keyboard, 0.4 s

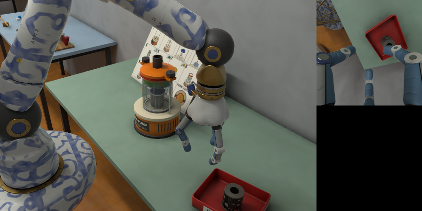R 113 459 539, 1 100 -1, 98 -1 -18, 63, tips 0 -40 146, 34 20 147, -34 20 147. Base. Camera 665, 0 53 85, 100 0 0

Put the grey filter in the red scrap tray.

esc
